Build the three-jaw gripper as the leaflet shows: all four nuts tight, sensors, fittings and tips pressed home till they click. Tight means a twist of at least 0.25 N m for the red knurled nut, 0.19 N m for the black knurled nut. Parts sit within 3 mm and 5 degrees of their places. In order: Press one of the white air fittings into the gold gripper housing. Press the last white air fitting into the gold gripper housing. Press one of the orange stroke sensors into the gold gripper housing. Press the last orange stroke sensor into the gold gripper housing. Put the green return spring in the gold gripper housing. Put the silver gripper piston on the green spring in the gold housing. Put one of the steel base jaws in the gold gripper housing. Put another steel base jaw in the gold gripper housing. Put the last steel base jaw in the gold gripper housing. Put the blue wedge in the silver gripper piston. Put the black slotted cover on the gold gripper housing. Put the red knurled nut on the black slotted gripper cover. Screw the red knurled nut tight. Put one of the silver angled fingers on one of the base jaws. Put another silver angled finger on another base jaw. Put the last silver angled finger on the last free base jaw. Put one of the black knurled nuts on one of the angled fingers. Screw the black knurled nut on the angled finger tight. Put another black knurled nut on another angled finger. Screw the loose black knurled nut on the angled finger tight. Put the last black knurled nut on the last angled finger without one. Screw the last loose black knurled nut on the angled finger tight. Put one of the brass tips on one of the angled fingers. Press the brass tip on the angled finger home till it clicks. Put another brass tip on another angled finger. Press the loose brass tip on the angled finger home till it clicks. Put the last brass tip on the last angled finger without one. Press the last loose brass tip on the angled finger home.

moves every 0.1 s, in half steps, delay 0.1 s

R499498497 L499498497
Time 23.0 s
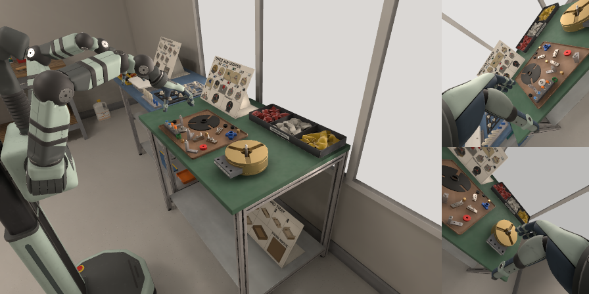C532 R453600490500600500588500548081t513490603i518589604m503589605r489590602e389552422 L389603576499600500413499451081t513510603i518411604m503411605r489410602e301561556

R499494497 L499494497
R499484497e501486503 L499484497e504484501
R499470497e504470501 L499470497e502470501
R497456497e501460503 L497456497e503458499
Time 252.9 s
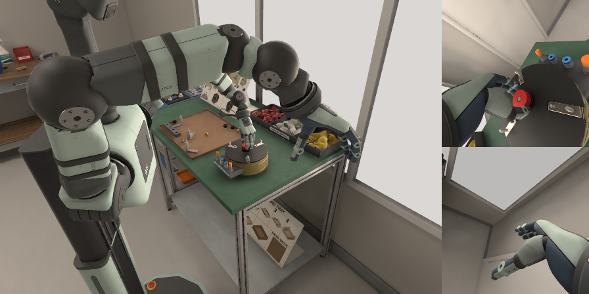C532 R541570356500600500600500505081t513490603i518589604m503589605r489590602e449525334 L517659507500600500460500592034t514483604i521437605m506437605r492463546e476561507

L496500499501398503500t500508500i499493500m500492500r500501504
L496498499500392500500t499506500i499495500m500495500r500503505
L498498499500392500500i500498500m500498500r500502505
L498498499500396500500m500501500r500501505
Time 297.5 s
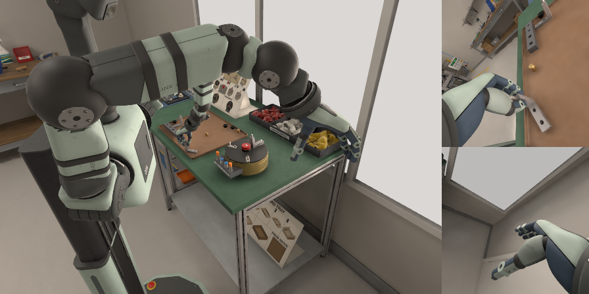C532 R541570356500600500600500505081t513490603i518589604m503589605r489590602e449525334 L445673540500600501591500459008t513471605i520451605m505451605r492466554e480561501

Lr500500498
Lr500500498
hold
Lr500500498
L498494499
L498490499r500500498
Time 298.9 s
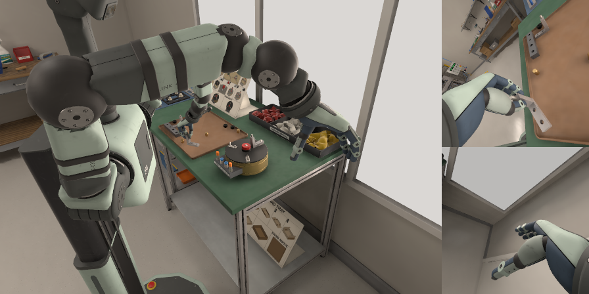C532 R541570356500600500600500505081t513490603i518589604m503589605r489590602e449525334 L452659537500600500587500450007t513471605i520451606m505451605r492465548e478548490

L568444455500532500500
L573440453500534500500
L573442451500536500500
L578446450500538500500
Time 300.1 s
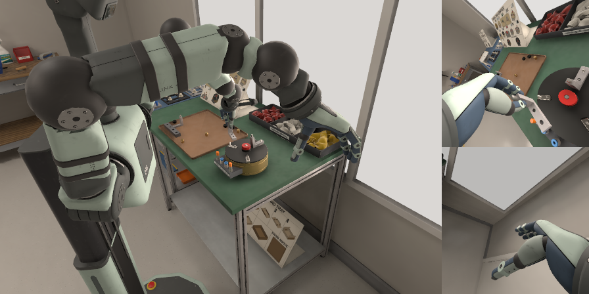C532 R541570356500600500600500505081t513490603i518589604m503589605r489590602e449525334 L506631504500600500520500402007t512471605i519451606m505451605r492464547e467532455

L572502455498534499500
L547534472501524498500
L519560487501510498500
L504562495
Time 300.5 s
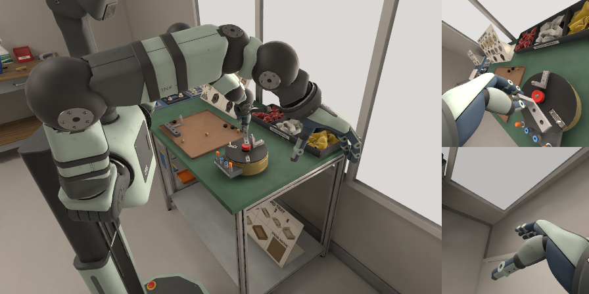C532 R541570356500600500600500505081t513490603i518589604m503589605r489590602e449525334 L517636497500600500502500400007t512471605i519451606m505451605r492464547e470535453

L498550499
L497534503
L497520503500502500500
L497508501
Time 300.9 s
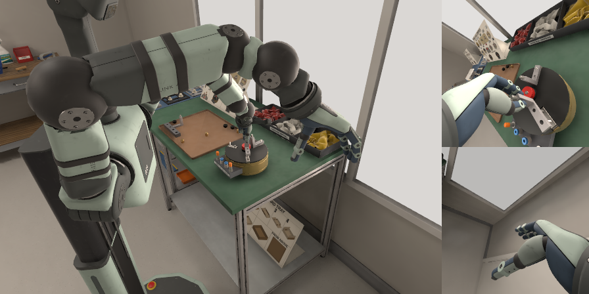C532 R541570356500600500600500505081t513490603i518589604m503589605r489590602e449525334 L517646497500600500502500400007t512471605i519451606m505451605r492464547e477542454

hold
hold
hold
L497502501498498499500
L497506501497496497500t500488496
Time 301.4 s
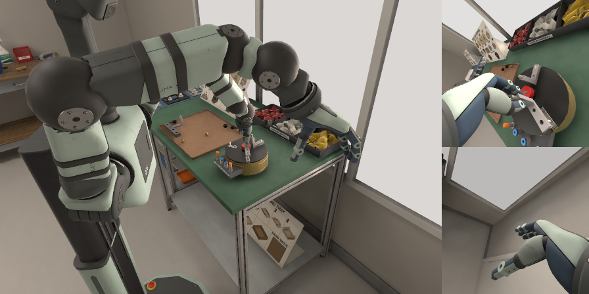C532 R541570356500600500600500505081t513490603i518589604m503589605r489590602e449525334 L517647497500600500501500400007t512471605i519451606m505451605r492464547e477543454

L497508503
L497510503498498499500
L497510501
L498510499
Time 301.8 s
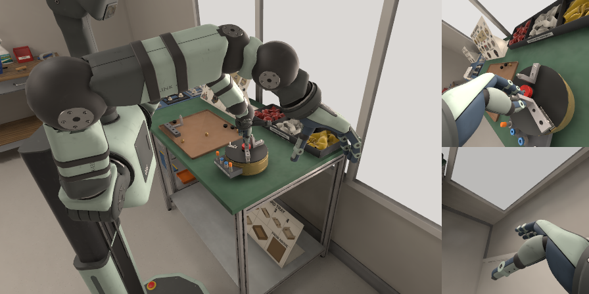C532 R541570356500600500600500505081t513490603i518589604m503589605r489590602e449525334 L517649497501600498504498400007t512471605i519451606m505451605r492464547e478543456

hold
L498498499
hold
hold
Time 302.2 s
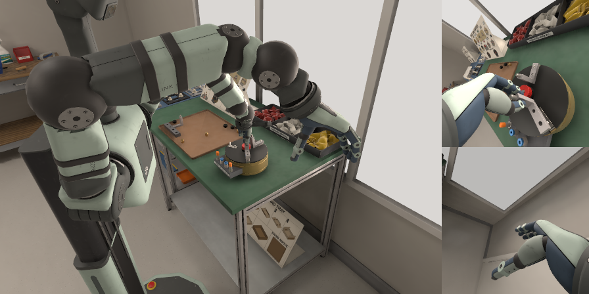C532 R541570356500600500600500505081t513490603i518589604m503589605r489590602e449525334 L517649498501600498504498400007t512470604i519451606m505450605r492464547e479544456

hold
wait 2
L498498499
L499494497
L498490499
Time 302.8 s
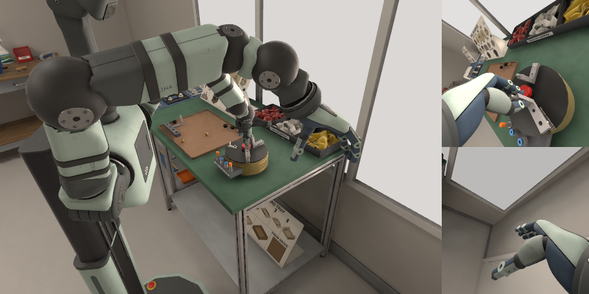C532 R541570356500600500600500505081t513490603i518589604m503589605r489590602e449525334 L517649498501600498504498400007t512470604i519451606m505450605r492464547e479544456

L497488501
L497490501
hold
L497498501
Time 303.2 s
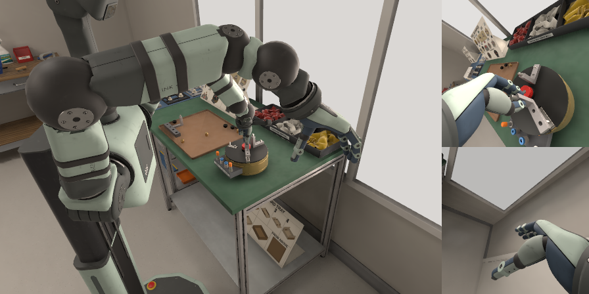C532 R541570356500600500600500505081t513490603i518589604m503589605r489590602e449525334 L517647497501600498504498400007t512470604i519451606m505450605r492464547e478543456

hold
hold
L497500501503496499500
L498504499506492500500
L498508499506492500500
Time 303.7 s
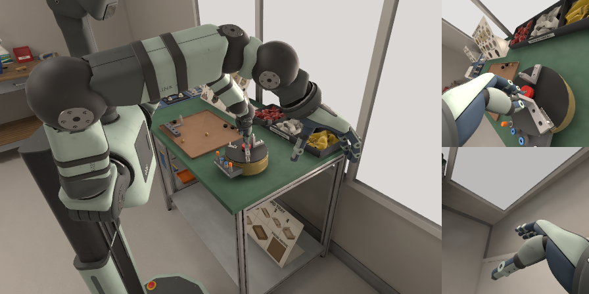C532 R541570356500600500600500505081t513490603i518589604m503589605r489590602e449525334 L517648497501600500506500400007t512470604i519451606m505450605r492464547e478543455

L498510499
L497510501
L497510501t502489497i499508497
L498498499
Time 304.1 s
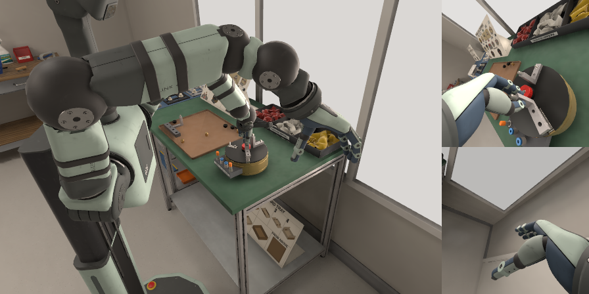C532 R541570356500600500600500505081t513490603i518589604m503589605r489590602e449525334 L517649498501600502508502400007t511470604i519451606m505450606r492464547e480545454

hold
hold
L497498501
hold
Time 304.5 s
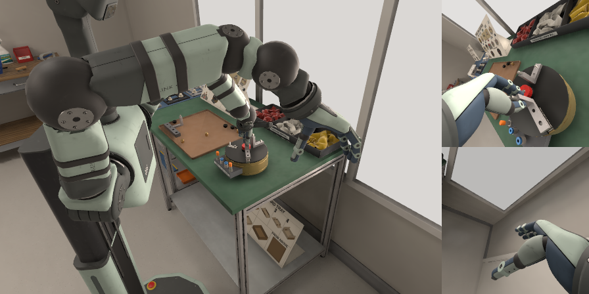C532 R541570356500600500600500505081t513490603i518589604m503589605r489590602e449525334 L517649497501600502508502400008t512471605i520452605m505450605r492464547e480545454

hold
hold
L497504501499500502500
L498506499
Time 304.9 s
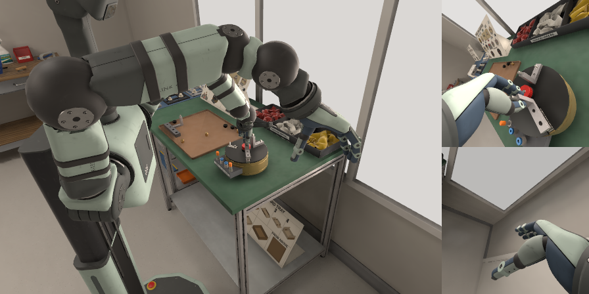C532 R541570356500600500600500505081t513490603i518589604m503589605r489590602e449525334 L517649497501600502508502400008t512471605i520452605m505451605r492464547e480545454

L498504499
hold
hold
hold
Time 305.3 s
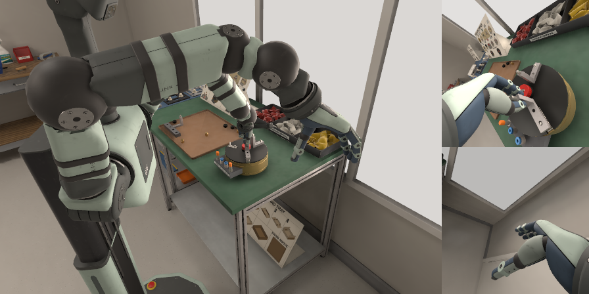C532 R541570356500600500600500505081t513490603i518589604m503589605r489590602e449525334 L517650497500600502508502400008t512471605i520452605m505451605r492464547e480546454

hold
L497500501498498499500
L497502503493496502500
L498506506489496501500t503487496
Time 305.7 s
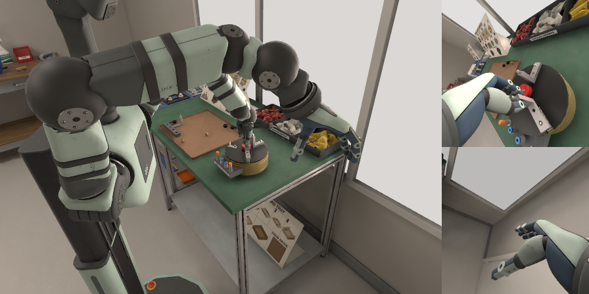C532 R541570356500600500600500505081t513490603i518589604m503589605r489590602e449525334 L517650497500600500509500400008t512471605i520452605m505451605r492464547e480546454

L498508506
L497510503497500501500
L497510501
L498510499
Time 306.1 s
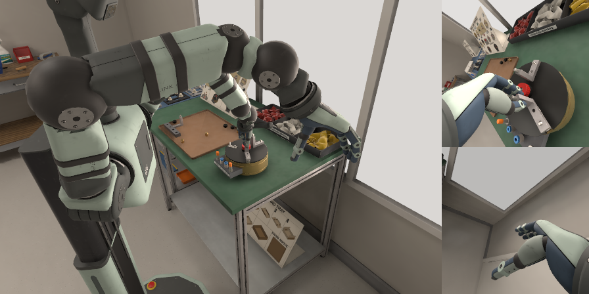C532 R541570356500600500600500505081t513490603i518589604m503589605r489590602e449525334 L517653498499600496510496401008t512471605i520452605m505451605r492464547e481546458

L498508499
hold
L497498501
hold
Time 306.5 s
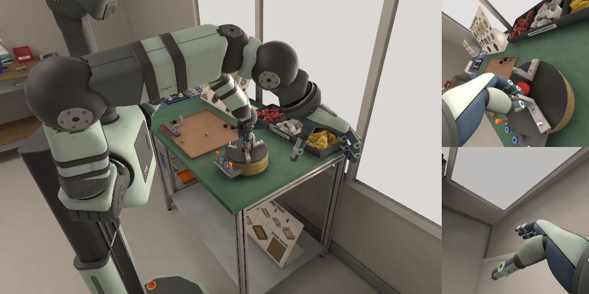C532 R541570356500600500600500505081t513490603i518589604m503589605r489590602e449525334 L517654498499600496510496401007t512471605i520452605m505451605r492464547e482547458

hold
hold
hold
hold
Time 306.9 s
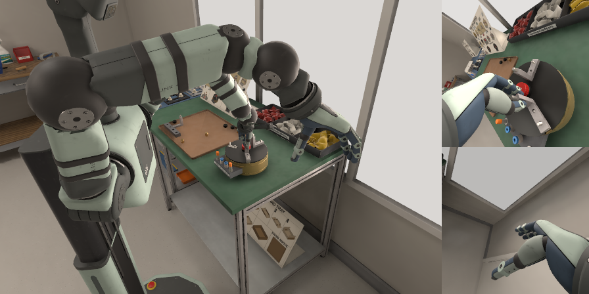C532 R541570356500600500600500505081t513490603i518589604m503589605r489590602e449525334 L517653498499600496510496401007t512471605i520452605m505451605r492464547e482547458

L498500499
L499502497501500498500
L499504497
L499504497
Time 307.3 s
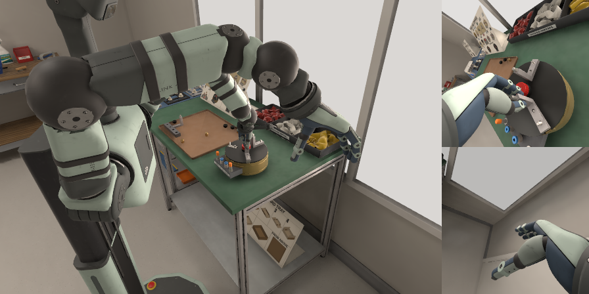C532 R541570356500600500600500505081t513490603i518589604m503589605r489590602e449525334 L517653498500600497510497401007t512471605i520452605m505451605r492464547e482547458

L497498501
hold
hold
hold
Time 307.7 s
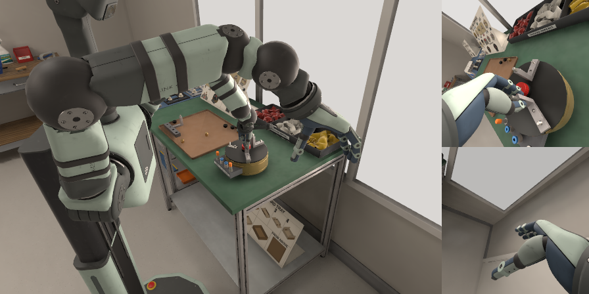C532 R541570356500600500600500505081t513490603i518589604m503589605r489590602e449525334 L517653498500600496510497401007t512471605i520452605m505451605r492464547e482547458

hold
hold
hold
L500502500
L500506500
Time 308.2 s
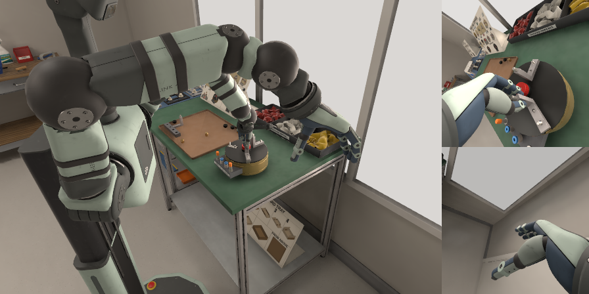C532 R541570356500600500600500505081t513490603i518589604m503589605r489590602e449525334 L517653498500600496510497401007t512471605i520452605m505451605r492464547e482547458

L498506499497500501500
L497498501500500500500
hold
L500500500500500500500
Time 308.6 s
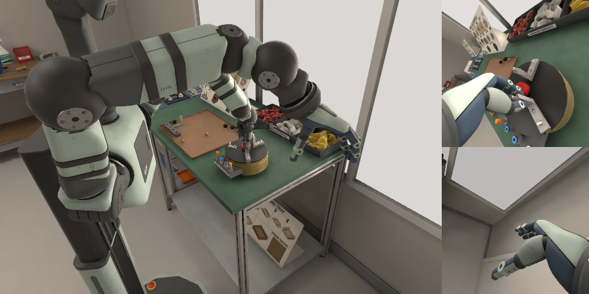C532 R541570356500600500600500505081t513490603i518589604m503589605r489590602e449525334 L517653498500600496511496401007t512471605i520452605m505451605r492464547e482547458

L498500499
hold
hold
Lt502490497i499505498m500504499
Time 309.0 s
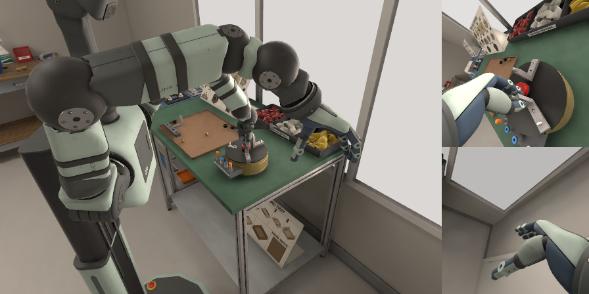C532 R541570356500600500600500505081t513490603i518589604m503589605r489590602e449525334 L517653498499600496510496401007t512471605i520452605m505451605r492464547e482547458

L497498501t501497499i500502499m500501499
L497496501t500501500i500499500m500499500
L498492499
L497486501i500499500m500499500
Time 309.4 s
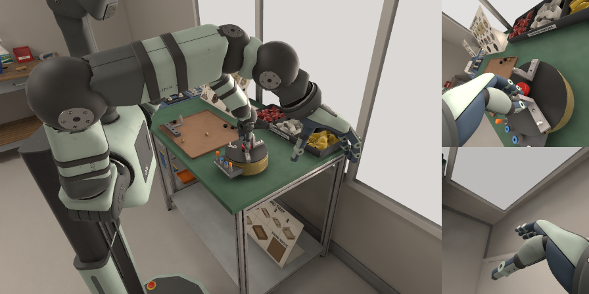C532 R541570356500600500600500505081t513490603i518589604m503589605r489590602e449525334 L517653498499600496510496401010t512473605i520451605m505450605r492464547e482547458

L497480501t500501500i500499500m500499500
L497472501t500503500i500497500m500497500
L497464501t500507499i500494500m500494500r500501502
L497454503500502500500t501507499i500492500m500492500r500501504
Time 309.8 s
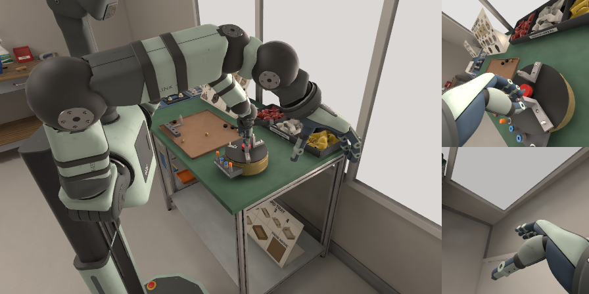C532 R541570356500600500600500505081t513490603i518589604m503589605r489590602e449525334 L517648498500600496510496401014t512475605i520449605m505447605r492464547e479544457

L499452510500508500500m500495500r500501504
L499458529500520500500t501502500r500501505
L500470551500534500500r500501505
L501482568503546499500
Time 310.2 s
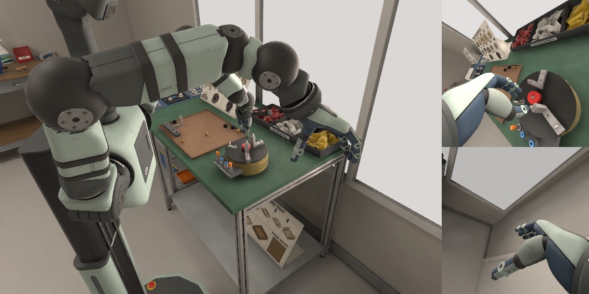C532 R541570356500600500600500505081t513490603i518589604m503589605r489590602e449525334 L517638503499600497496496400026t513480604i520441605m505441605r492466553e473537459

L500488576503554499500
L500494576503556499500
L499496573503552497500
L499500565501546496500
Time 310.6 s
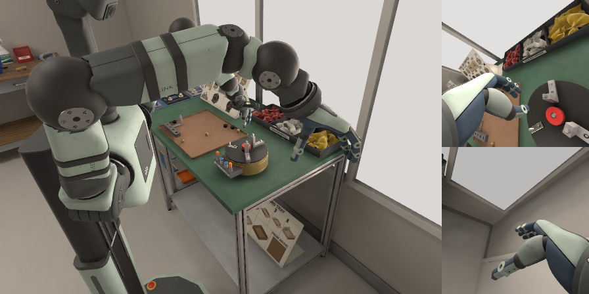C532 R541570356500600500600500505081t513490603i518589604m503589605r489590602e449525334 L518637518498600499461498408026t513480604i520441605m505441605r492466555e470534468

L499502552501540498500
L499510540503530499500
L499518529503520499500
L499520515500512500500
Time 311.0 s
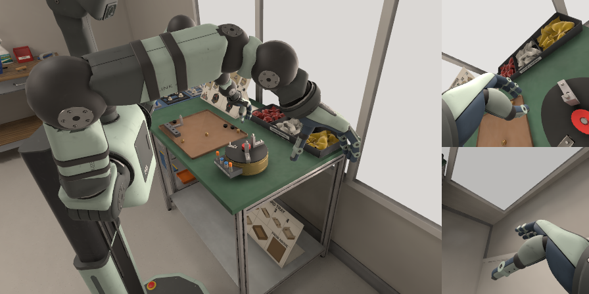C532 R541570356500600500600500505081t513490603i518589604m503589605r489590602e449525334 L518639529499600500438500421026t513480604i520441605m505441605r492466555e468534481

L500514506
L497506501
L496502499501500498500
hold
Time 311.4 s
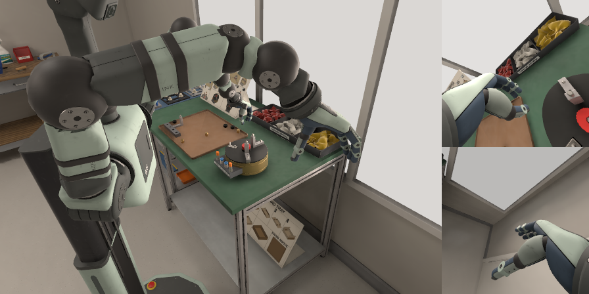C532 R541570356500600500600500505081t513490603i518589604m503589605r489590602e449525334 L518642530499600500435500424026t513480604i520441605m505441605r492466555e469536485

hold
B499501501
B494505505
B483514514
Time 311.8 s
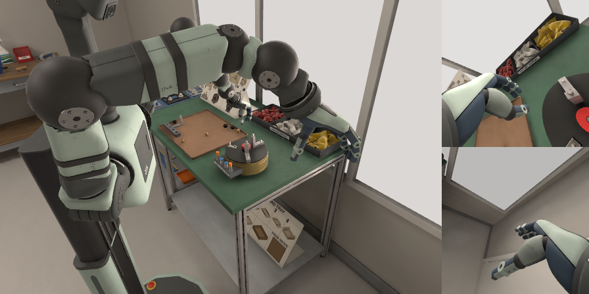C532 R541570356500600500600500505081t513490603i518589604m503589605r489590602e449525334 L517642531500600500435500424026t513480604i520441605m505441605r492466555e469536485

B472524523
B463531530
B457535535
B456535535
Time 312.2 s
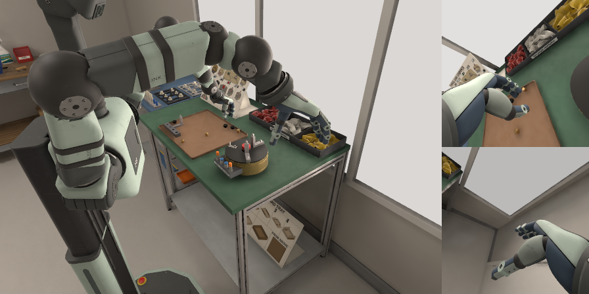C532 R531570377500600500599500513081t513490603i518589604m503589605r489590602e442524345 L494642549500600500441500419026t513480604i520441605m505441605r492466555e452536498

B460532532
B467527527
B477519519
B489510510
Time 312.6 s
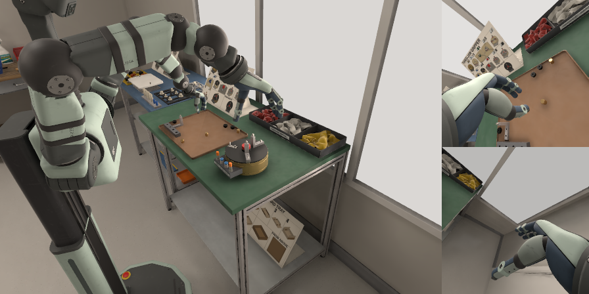C532 R515570401500600500598500522081t513490603i518589604m503589605r489590602e431525362 L463642569500600500449500414026t513480604i520441605m505441605r492466555e426536514

hold
hold
hold
hold
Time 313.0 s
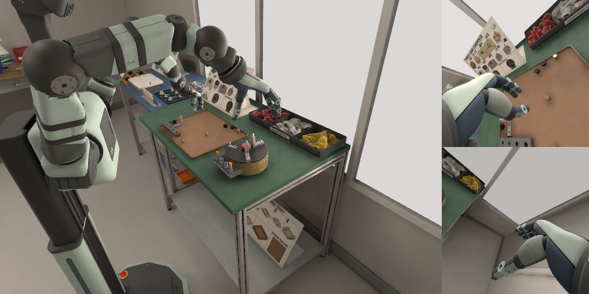C532 R516571403499600500597500522081t513490603i518589604m503589605r489590602e429525365 L462642570500600500450500414026t513480604i520441605m505441605r492466555e421536517

hold
hold
hold
hold
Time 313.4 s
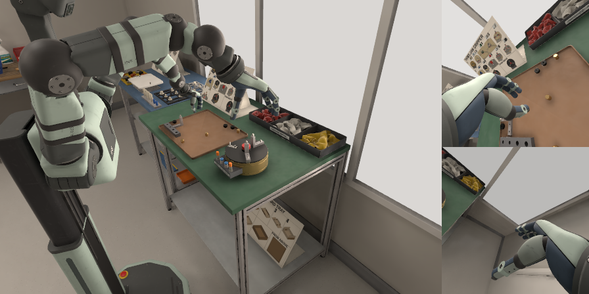C532 R514570403500600500597500523081t513490603i518589604m503589605r489590602e428525364 L460642570500600500450500414026t513480604i520441605m505441605r492466555e421536517

hold
L497490501
L489482507500504500500
L478484522500510500500
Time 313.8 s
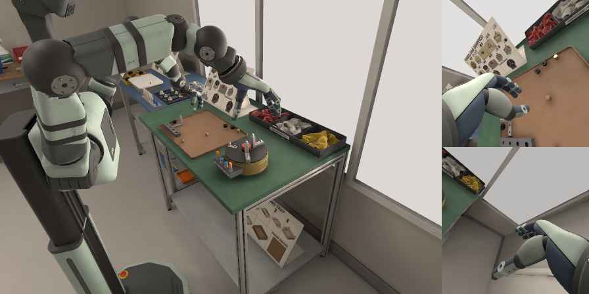C532 R515570403500600500597500523081t513490603i518589604m503589605r489590602e429525365 L461641571500600500449500414026t513480604i520441605m505441605r492466555e420536517

L468494540500516500500
L457510559500522500500
L448522573500528500500
L440530583501532498500
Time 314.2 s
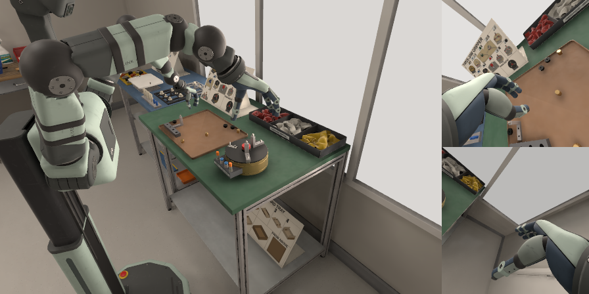C532 R515570403500600500597500523081t513490603i518589604m503589605r489590602e429525365 L453641580499600500438500422026t513480604i520441605m505441605r492466555e414536525

L435536586501534498500
L434538583500534500500
L440538579500532500500
L447540569500528500500
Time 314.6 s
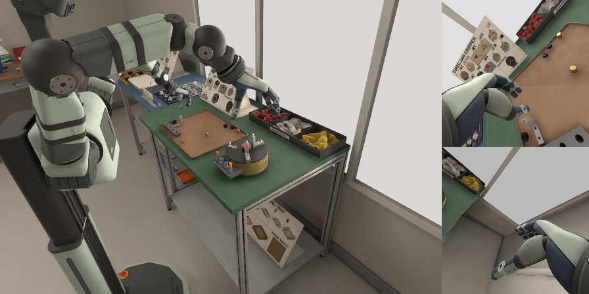C532 R515570403500600500597500523081t513490603i518589604m503589605r489590602e429525365 L439650599499600500420499439026t513480604i520441605m505441605r492466555e402545544

L456540555500522500500
L472540535502514501500
L484542516503508499500
L492532504
